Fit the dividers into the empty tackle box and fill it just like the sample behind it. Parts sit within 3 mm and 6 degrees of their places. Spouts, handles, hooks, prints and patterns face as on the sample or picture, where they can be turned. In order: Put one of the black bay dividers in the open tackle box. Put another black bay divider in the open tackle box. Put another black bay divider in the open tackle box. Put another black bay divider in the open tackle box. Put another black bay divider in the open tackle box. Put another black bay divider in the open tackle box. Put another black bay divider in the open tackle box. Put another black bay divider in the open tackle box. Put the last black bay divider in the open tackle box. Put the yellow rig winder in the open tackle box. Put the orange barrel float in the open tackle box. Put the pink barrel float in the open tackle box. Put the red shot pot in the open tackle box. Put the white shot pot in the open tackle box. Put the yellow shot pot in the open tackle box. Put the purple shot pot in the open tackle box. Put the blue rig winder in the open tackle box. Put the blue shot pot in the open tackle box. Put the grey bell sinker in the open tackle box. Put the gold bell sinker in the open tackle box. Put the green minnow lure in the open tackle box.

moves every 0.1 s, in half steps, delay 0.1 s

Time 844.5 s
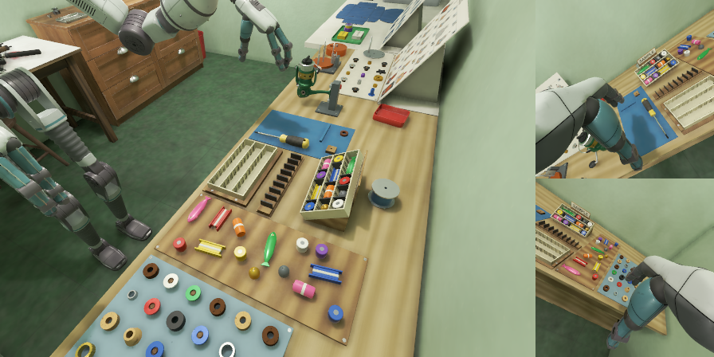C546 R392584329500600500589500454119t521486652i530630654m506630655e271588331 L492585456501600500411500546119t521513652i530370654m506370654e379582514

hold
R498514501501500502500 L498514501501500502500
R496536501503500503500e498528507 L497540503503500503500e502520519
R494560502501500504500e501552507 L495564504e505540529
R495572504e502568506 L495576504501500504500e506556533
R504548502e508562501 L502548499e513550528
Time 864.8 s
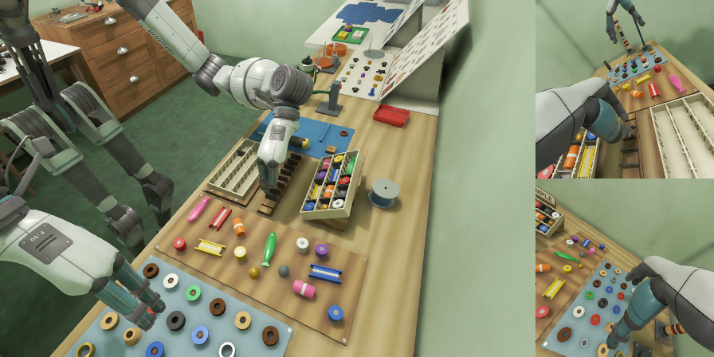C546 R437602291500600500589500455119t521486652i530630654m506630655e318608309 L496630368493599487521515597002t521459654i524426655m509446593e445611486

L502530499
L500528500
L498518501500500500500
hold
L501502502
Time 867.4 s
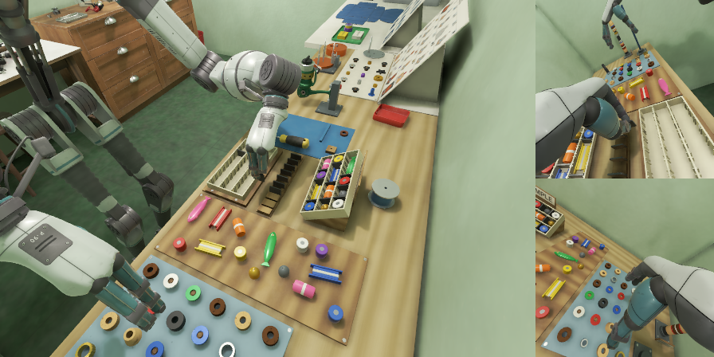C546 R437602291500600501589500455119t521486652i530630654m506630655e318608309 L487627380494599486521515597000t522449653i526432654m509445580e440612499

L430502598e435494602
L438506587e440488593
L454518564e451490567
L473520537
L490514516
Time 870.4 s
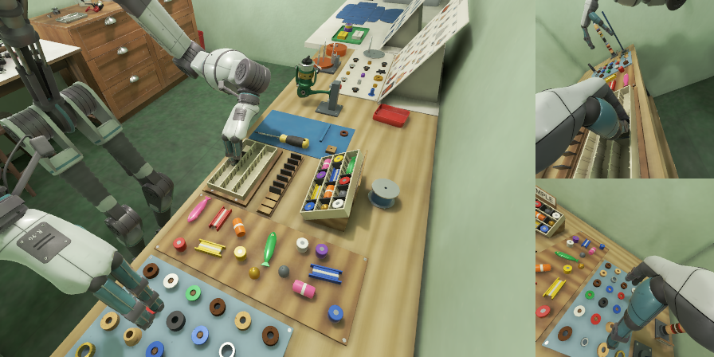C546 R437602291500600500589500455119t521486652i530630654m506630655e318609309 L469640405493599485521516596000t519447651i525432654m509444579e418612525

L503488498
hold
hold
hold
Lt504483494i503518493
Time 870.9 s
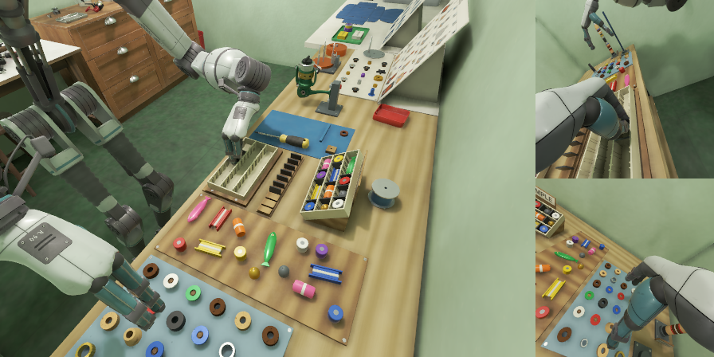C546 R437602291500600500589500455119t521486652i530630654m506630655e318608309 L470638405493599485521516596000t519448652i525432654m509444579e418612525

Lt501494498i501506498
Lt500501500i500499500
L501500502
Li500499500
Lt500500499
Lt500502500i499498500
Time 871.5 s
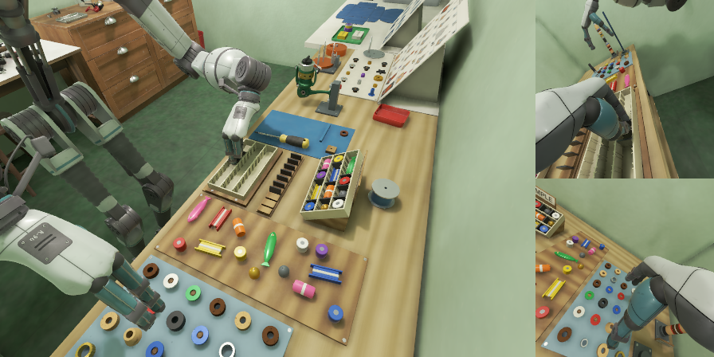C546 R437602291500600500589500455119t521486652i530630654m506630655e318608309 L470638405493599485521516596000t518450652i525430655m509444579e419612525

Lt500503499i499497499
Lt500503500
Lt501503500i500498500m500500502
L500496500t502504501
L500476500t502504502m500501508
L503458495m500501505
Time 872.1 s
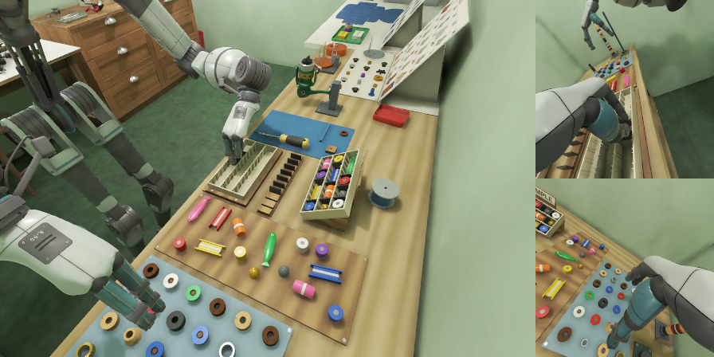C546 R437602291500600500589500455119t521486652i530630654m506630655e318608309 L470638405493599485521516596000t520455652i524426654m509444580e419612525

L523456474t501502501m500501509
L544468450t501501500m500500507
L566482428i500499501m500500507e564510417
L577494417m500500503e566508402
L580500411e566502400
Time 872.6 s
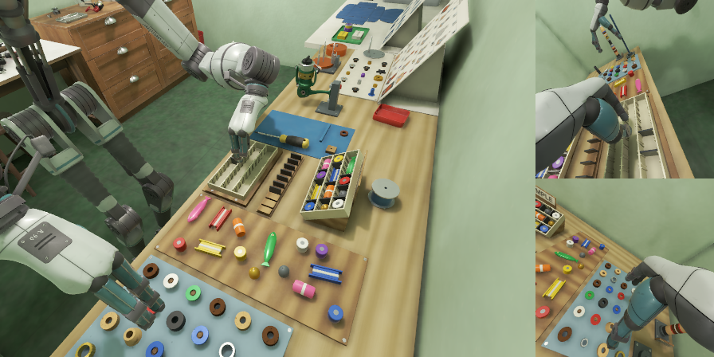C546 R437602291500600500589500455119t521486652i530630654m506630655e318608309 L480629394493599486522516596002t521458653i524425655m509446592e433613509

L582500413502498499500e566494402
L572504420e555492411
L561508432e542490424
L541518458
L518526481
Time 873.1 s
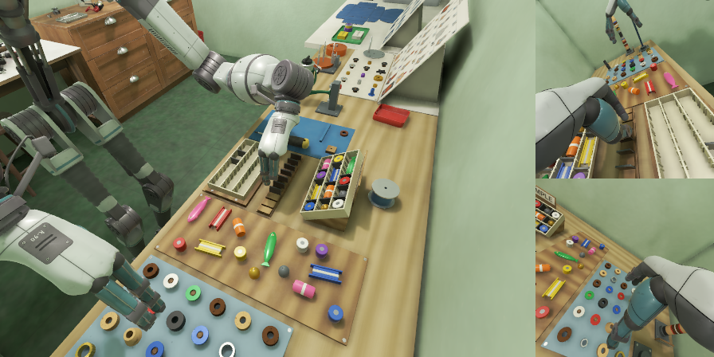C546 R437602291500600500589500455119t521486652i530630654m506630655e318608309 L498630375492599487521515597002t521458653i524425655m509446592e445611491

L503532498
L500530500
L498520501
L500508500
Lt500502500
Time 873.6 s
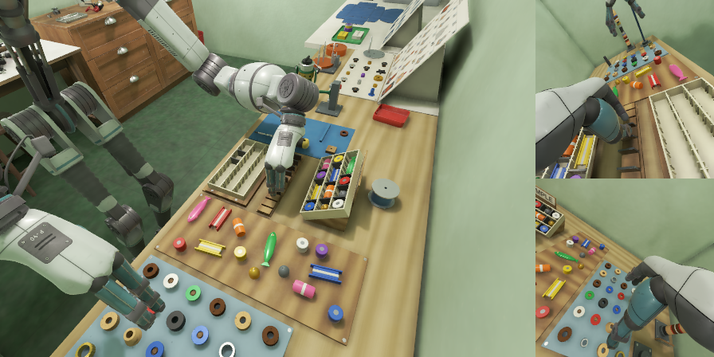C546 R437602291500600500589500455119t521486652i530630654m506630655e318608309 L500637372493599486521515597001t521457653i524425655m509446592e445611488

hold
hold
Lt500503501
hold
hold
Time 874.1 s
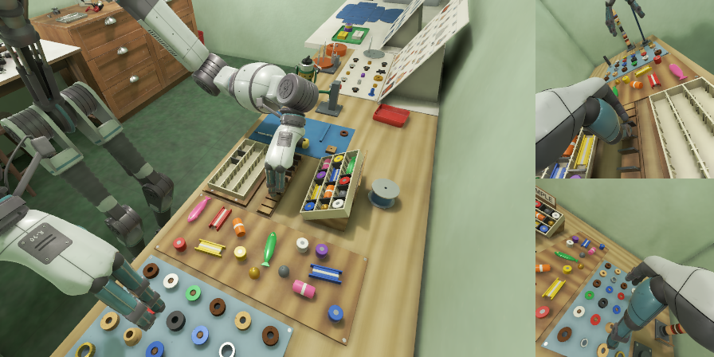C546 R437602291500600500589500455119t521486652i530630654m506630655e318608309 L500637372493599486521515597001t521457653i524425655m509446592e445611488

Lt500503501
Lt500500501i500504500
Lt500496500i501507499
Lt500496500
Lt500495500i501506500
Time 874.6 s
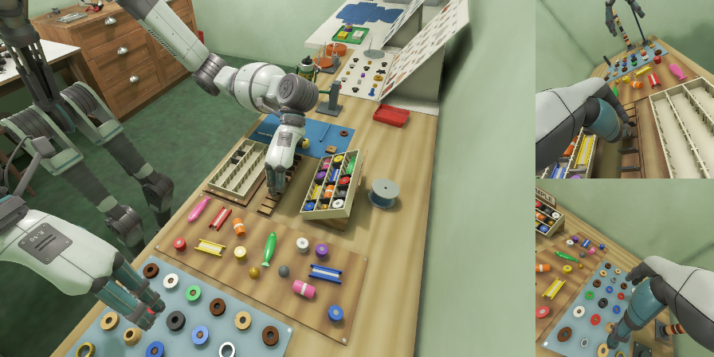C546 R437602291500600500589500455119t521486652i530630654m506630655e318608309 L500637372493599486521515597000t522456653i524428655m509446592e445611488

Lt500496500
Lt500498500i500502500
Lt501494498i501507497m500500499
Lt501488495i502513494m500500496
L500496500t502483493i503517492
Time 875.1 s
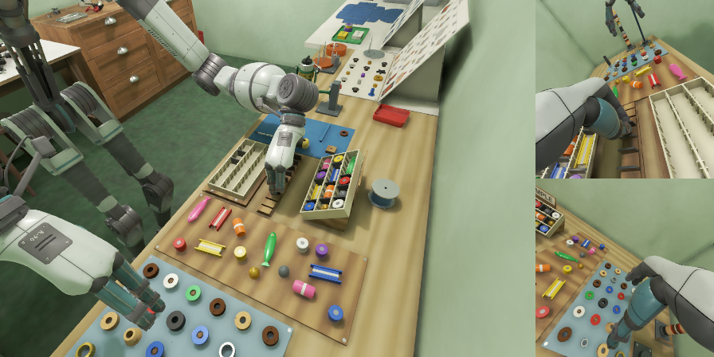C546 R437602291500600500589500455119t521486652i530630654m506630655e318608309 L500637372493599486521515597000t522452653i525433655m509446592e445611488

L500480500m500500496
L497462502i503516494m500500496
L487454506m500500496
L470460511m500500496
L440474521
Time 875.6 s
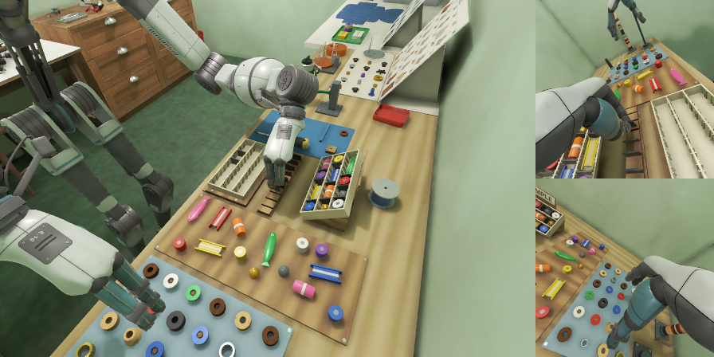C546 R437602291500600500589500455119t521486652i530630654m506630655e318608309 L498629373493599486521515597000t522451652i527434655m509446585e446610490

L414490532i501517493m500500496
L397498538e439524555
L394500537e435522556
L396502539m500499498e435516556
L406504536500500500500e441510554
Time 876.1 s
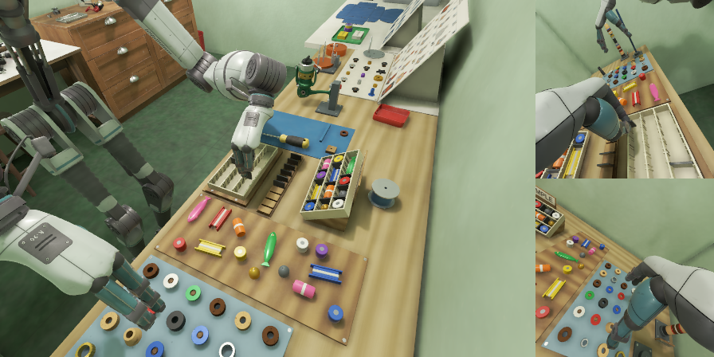C546 R437602291500600501589500455119t521486652i530630654m506630655e318609309 L477627380494599486520515597000t521451652i525434655m509446581e434615501

L429512526e451508541
L454520516e464506526
L478514507
hold
hold
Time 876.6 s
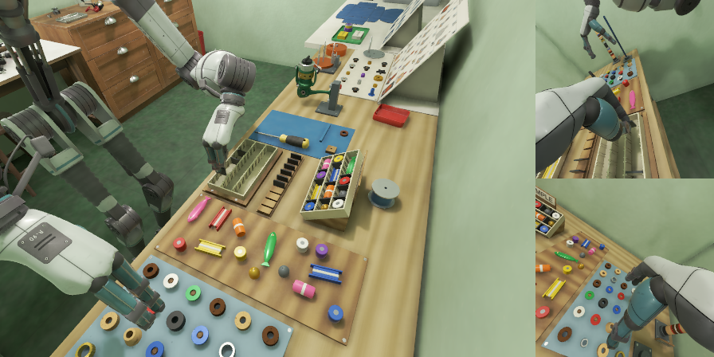C546 R437602291500600500589500455119t521486652i530630654m506630655e318608309 L461630386494599486520515597000t521451652i525434655m509445579e423617511

hold
L500506500
L500512500
L500514500
L502512499
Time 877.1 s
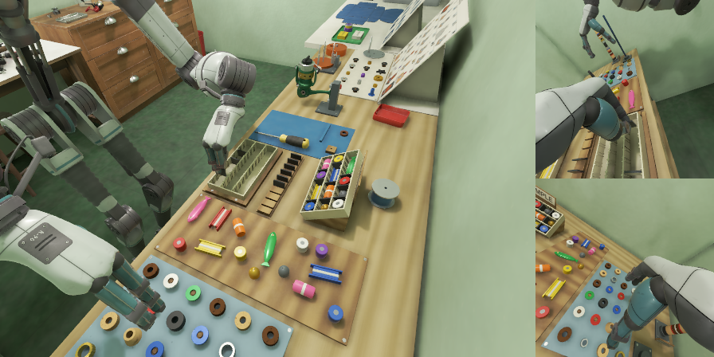C546 R437602291500600500589500455119t521486652i530630654m506630655e318608309 L461631386494599486521515597000t521451652i525434655m509445579e422617511

hold
hold
hold
L500514500t503478492i504523490
L500524500t504476491i505525489
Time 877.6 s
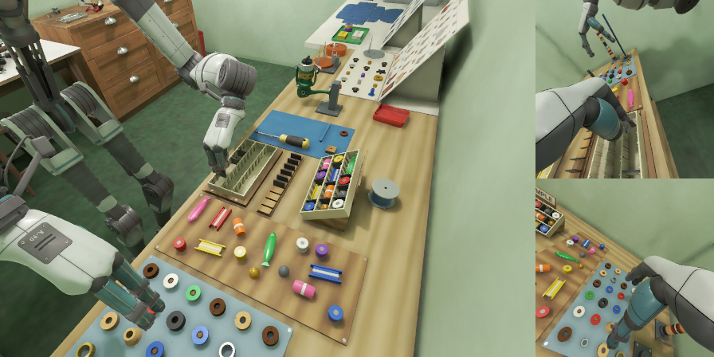C546 R437602291500600500589500455119t521486652i530630654m506630655e318608309 L461632386494599486521515597000t521451652i525434655m509445579e422617511

L500530500m500499499
L500530500
L502530499
L502532499
L501532502
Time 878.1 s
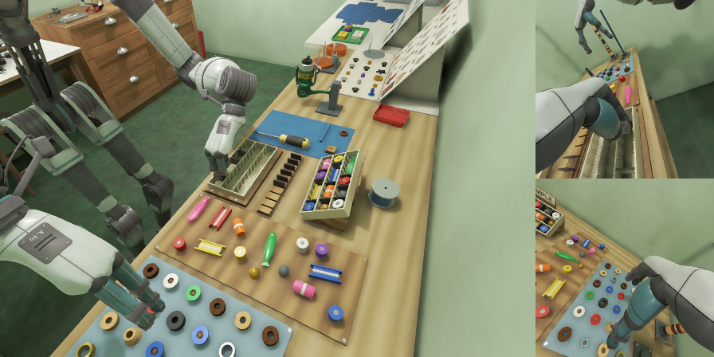C546 R437602291500600500589500455119t521486652i530630654m506630655e318608309 L461638386494599486521515597000t521450652i525434655m509444579e420617512

L501538502t503476490
L502538499
hold
hold
hold
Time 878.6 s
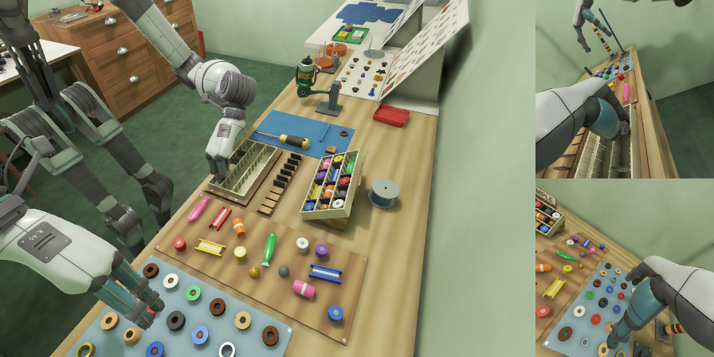C546 R437602292500600500589500455119t521486652i530630654m506630655e317608309 L461640386494599485520516597000t519449652i525434655m509444579e419617512

L503506500
L503492500e500502497
L503490498
L502490499
hold
hold
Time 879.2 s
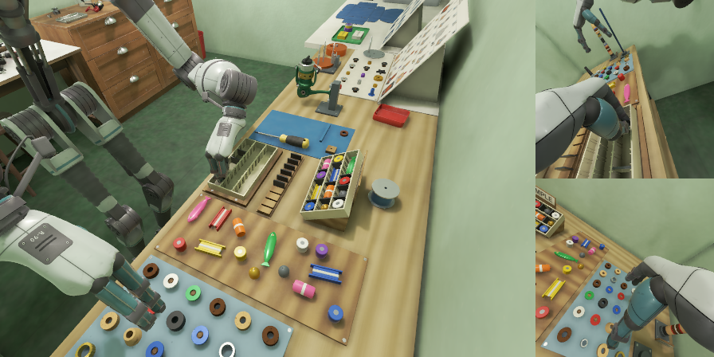C546 R437602291500600500589500455119t521486652i530630654m506630655e318608309 L461639386494599486520515597000t519450652i525434655m509444578e419618512

hold
Lt503484494i503517493
Lt501496499i501504499
Lt500501500i500499500
hold
Li500499500
Lt500500499
Lt500503499i499497499
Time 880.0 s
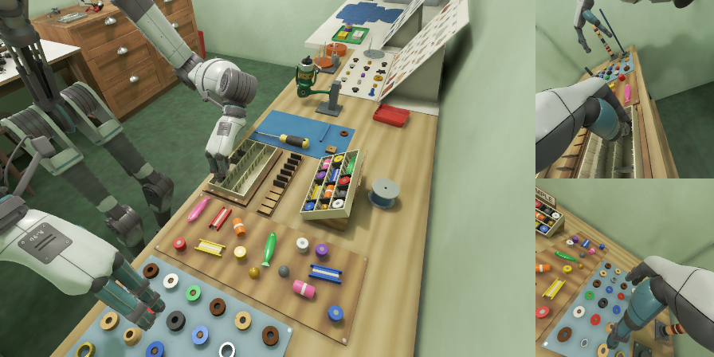C546 R437602291500600500589500455119t521486652i530630654m506630655e318608309 L461638386494599486521515597000t519452652i525432655m509444578e420617512

Lt501506500i499494499m500501505
Lt502507501i499493499m500503506
Lt502504501i499495500m500501510
L500494500i500499501m500499506
L500474500m500499505
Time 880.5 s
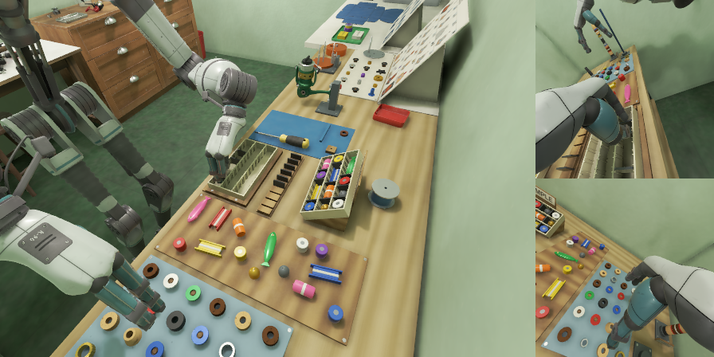C546 R437602291500600500589500455119t521486652i530630654m506630655e318608309 L461638386494599486521515597002t520458653i524425654m509446585e420617512

L509456498m500500503
L538456493m500500503
L570470486m500501503
L596486480e561488455
L610496478e563486448
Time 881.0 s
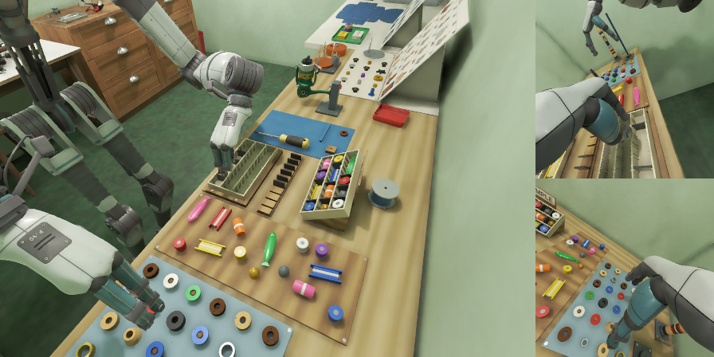C546 R437602291500600500589500455119t521486652i530630654m506630655e318608309 L468630385494599486521515597003t521459653i524426655m509445592e428615508

L615500478e565482447
L612500478500500500500
L599506481
L579512484500500500500
L547522491
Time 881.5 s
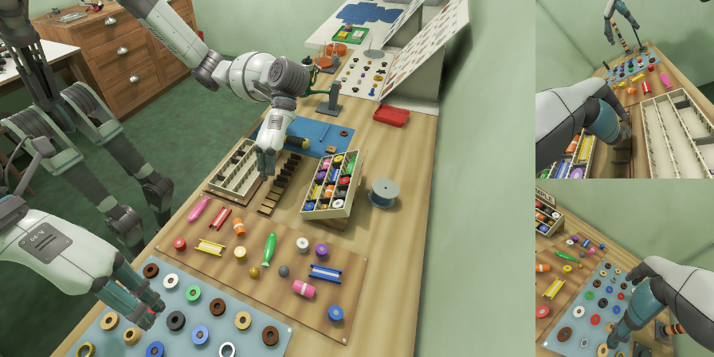C546 R437602291500600500589500455119t521486652i530630654m506630655e318608309 L499630379493599486521515597002t521459653i524426655m509446593e446610493

L519528495
L502530499
L498526501
L498516501
Lt501501501
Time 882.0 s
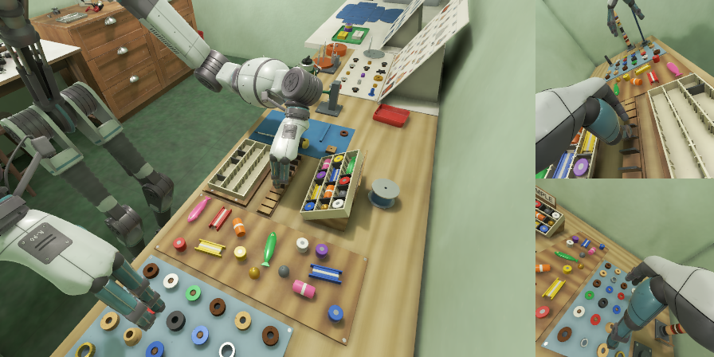C546 R437602291500600500589500455119t521486652i530630654m506630655e318608309 L503637378493599486521515597000t521457652i524426655m509446593e445610492

hold
hold
Lt500503501
Lt500500501i500503500
Lt500497500i501505500
Lt500496500i501505500
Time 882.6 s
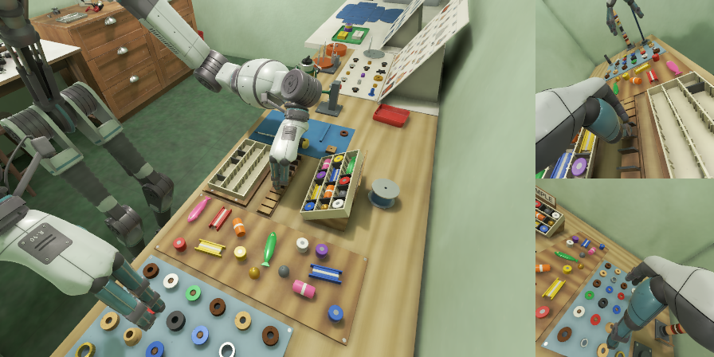C546 R437602291500600500589500455119t521486652i530630654m506630655e318608309 L503637378493599486521515597000t522456653i524427655m509446593e445610492

Lt500495500i501505500
Li500505500
hold
Lt500496498i501506497m500500499
Lt501489496i502512495m500500496
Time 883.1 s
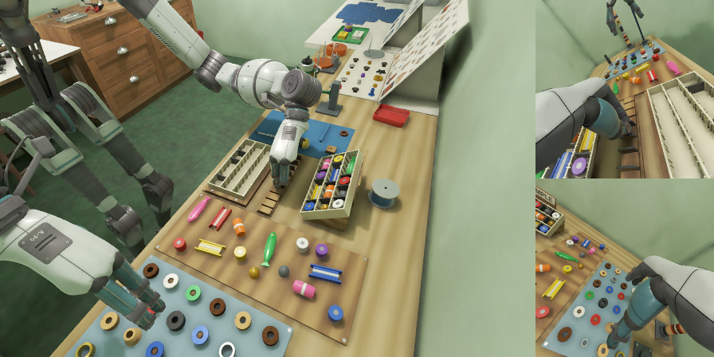C546 R437602291500600500589500455119t521486652i530630654m506630655e318608309 L503637378493599486521515597000t522452654i524432656m509446593e445610493

Lt502482493i503517493
Lt502483494i503516494m500500496
L500494500m500500496
L500476500m500500496
L500460503m500500496
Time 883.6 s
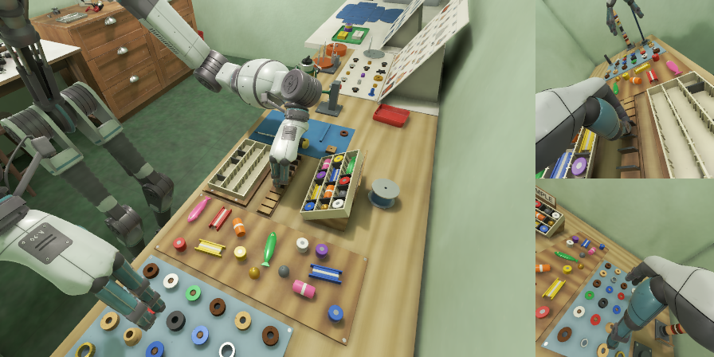C546 R437602291500600500589500455119t521486652i530630654m506630655e318608309 L503637378493599486521515597000t522451653i526434655m509446587e445610493

L496454511
L485462530m500500496
L470476559e476502554
L460490585m500500496e459504578
L451498597e451500590
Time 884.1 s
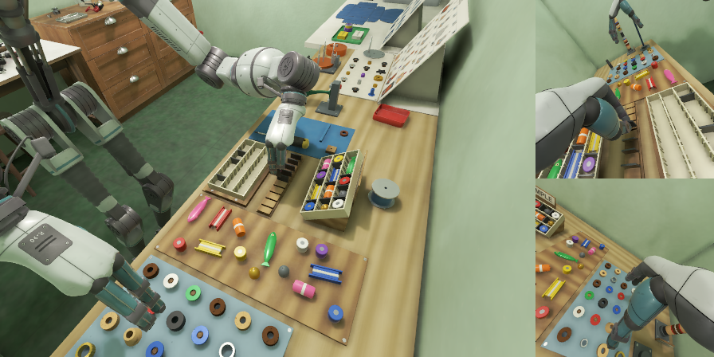C546 R437603291500600501589500455119t521486652i530630654m506630655e318608309 L500627384493599486521515597000t522451653i526434655m509446582e445609499

L453500598m500499498e447494595
L454504597501500502500e446490593
L458508586
L470516562
L481518538
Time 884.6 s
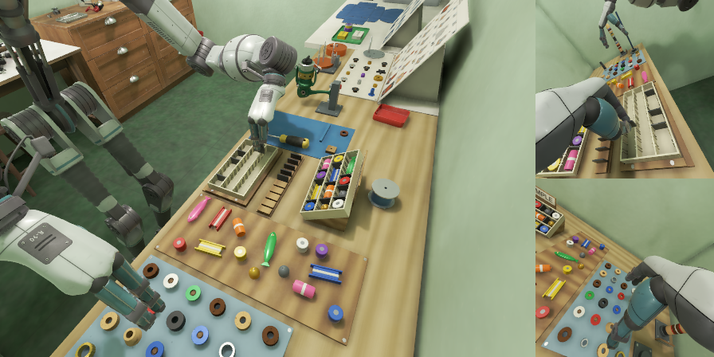C546 R437602291500600501589500455119t521486652i530630654m506630655e318608309 L487628410493599486521515597000t522451653i526434655m509445579e429607525

L492514516
hold
hold
hold
L500506500
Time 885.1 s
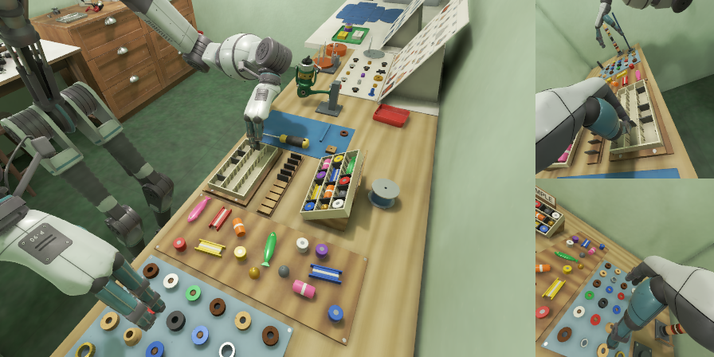C546 R437602291500600500589500455119t521486652i530630654m506630655e318608309 L485630414493599487521515597000t522451653i526434655m509445579e428607527

L500510500499500498500
L499512498
L500510500
L500508500
hold
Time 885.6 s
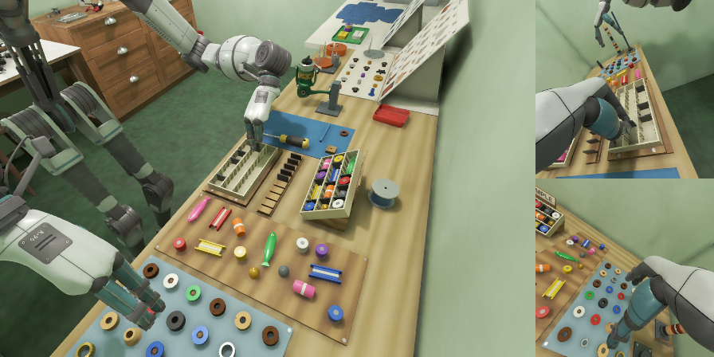C546 R437602291500600500589500455119t521486652i530630654m506630655e318608309 L485632414493599486521515597000t522451653i526434655m509445579e427607527

hold
hold
L500512500t503477491i503523490m500499500
L500522500t504476490i504524489
L500530500t504475490i503525489
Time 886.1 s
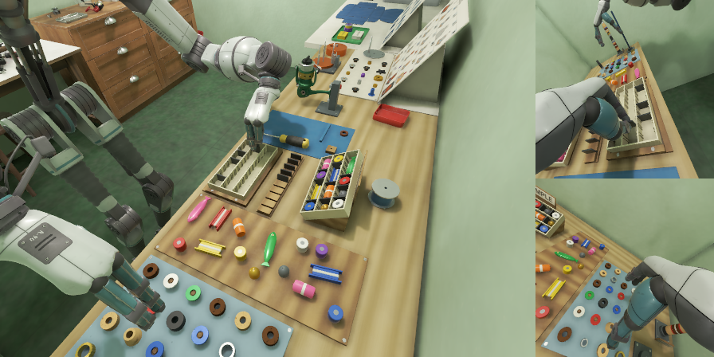C546 R437602291500600500589500455119t521486652i530630654m506630655e318608309 L485633414493599486521515597000t522450653i526434655m509444579e427607527

L500530500
L502532499
L502532499
L500532500
L499540498t502476490i503526488
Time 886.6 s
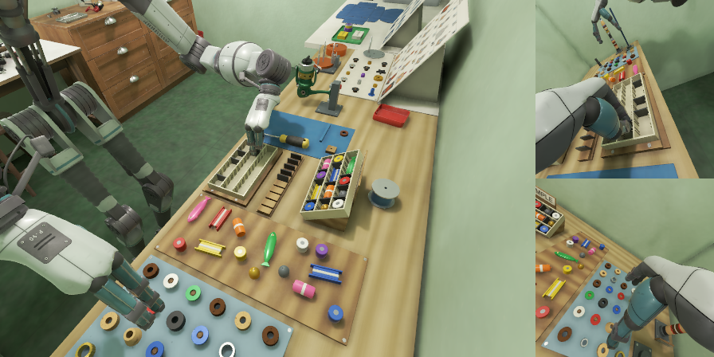C546 R437602291500600500589500455119t521486652i530630654m506630655e318608309 L485638414494599485521516597000t522449652i527433655m509444579e425608527

L499538498
hold
L502524499
hold
L502520499
L502506499
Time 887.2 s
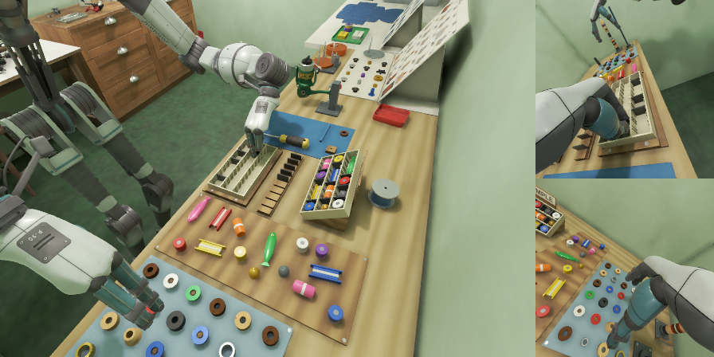C546 R437602291500600500589500455119t521486652i530630654m506630655e317608309 L485640414494599486521515597000t519448652i525433655m509444579e424608527

L503492498
L503490498e501502494
hold
hold
hold
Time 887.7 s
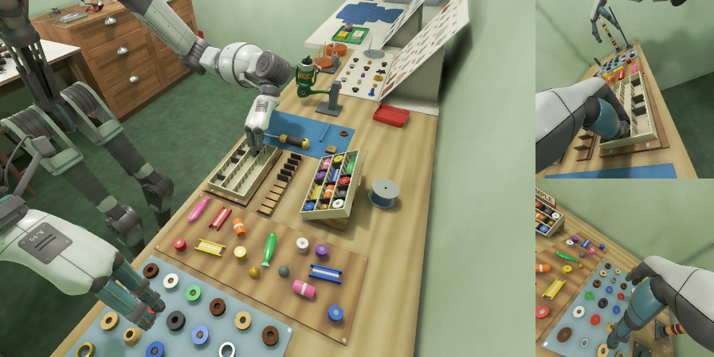C546 R437602291500600500589500455119t521486652i530630654m506630655e318608309 L485639414493599486521515597000t519449652i525434655m509444579e424609526

L502498499
Lt503485494i502517493
Lt501496499i501504499
Lt500501500i501500500
Li501499500
hold
Lt500500499i499499500
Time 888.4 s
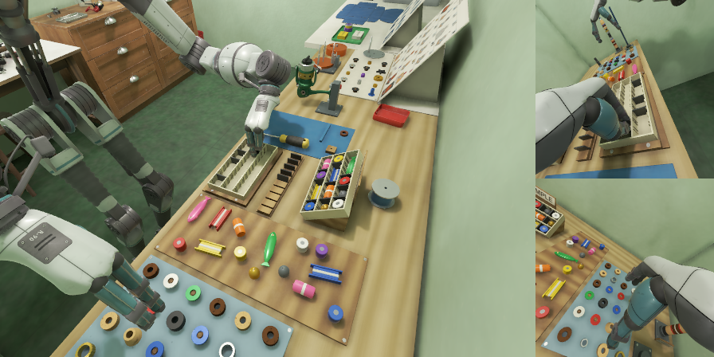C546 R437602291500600500589500455119t521486652i530630654m506630655e318608309 L485638413494599486521515597000t518452652i526432655m509444579e425609526

Lt500503500i499497500
Lt501507500i498493499m500501505
Lt503507501m500502509
Lt502504501i499496500m500501509
L500494500t502501501m500499505
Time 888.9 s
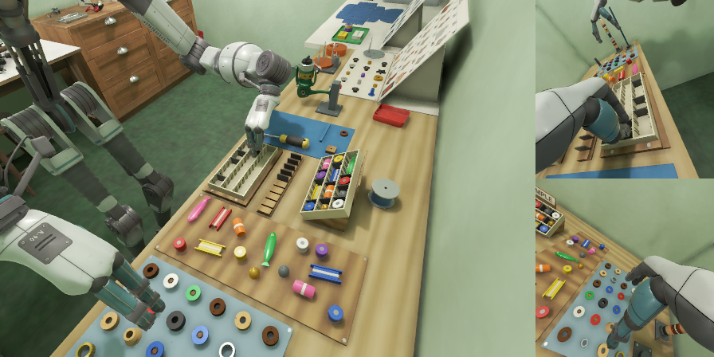C546 R437602291500600500589500455119t521486652i530630654m506630655e318608309 L485638413494599486521515597001t520457652i524426654m509445583e425609526

L500476500m500499504
L503460495i500501500
L517458476m500500503
L533468454m500501503
L547482430
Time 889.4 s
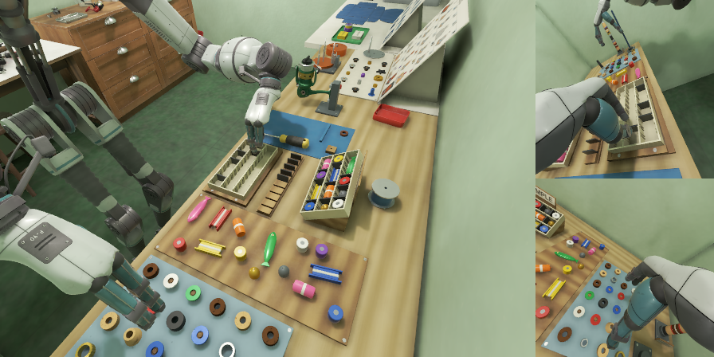C546 R437602291500600500589500455119t521486652i530630654m506630655e318608309 L487632412494599486521515597003t521458653i524425655m509445591e428608525

L559494416
L561500409e559508403
L557502414500500500500e551504406
L547506427
L538510448
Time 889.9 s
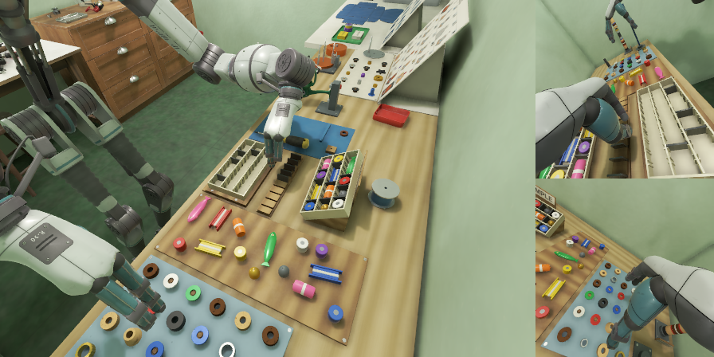C546 R437603291500600500589501455119t521486652i530630654m506630655e318608309 L501630391492599487521515597002t521458653i524426655m509446593e443609503

L519522472
L507528492
L500530500
L498524501
L500514500
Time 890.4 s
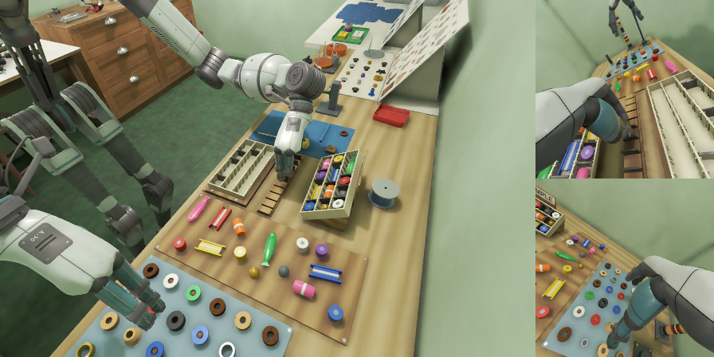C546 R437602291500600500589500455119t521486652i530630654m506630655e318608309 L506636384493599486521515597002t521458653i524426655m509446593e446609496

L500506500t500501500
hold
hold
Lt499503500
hold
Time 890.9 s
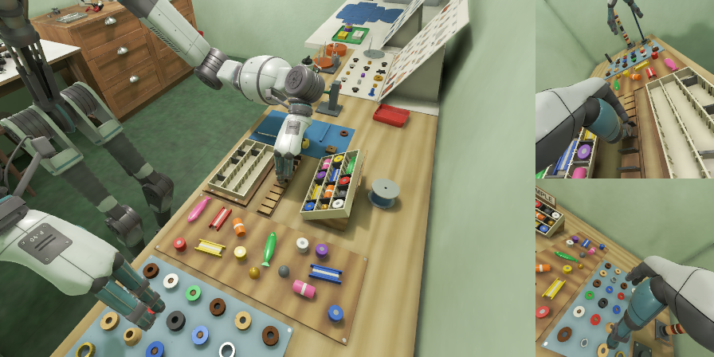C546 R437602291500600500589500455119t521486652i530630654m506630655e318608309 L506637384493599486521515597000t522457653i524426655m509446593e445609496

hold
Lt499502501i500501500
Lt500498501i501505500
Lt500497501
Lt500496500i501505500
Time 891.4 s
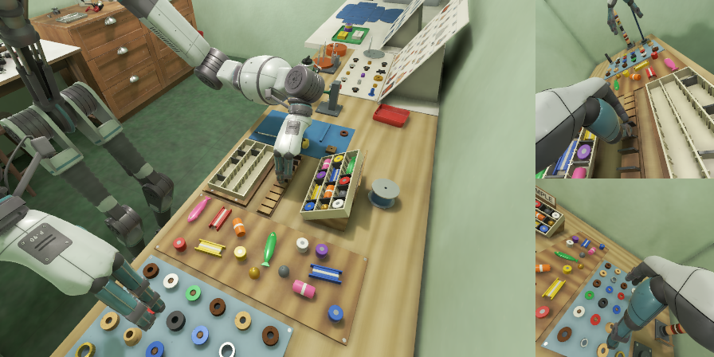C546 R437602291500600500589500455119t521486652i530630654m506630655e318608309 L506637384493599486521515597000t522456653i524428655m509446593e445609496

Lt500495500i501505500
Lt500495500i500505500
Lt500499500i500503500
Lt501495498i501506498m500500499
Lt501488495i502513495m500500496
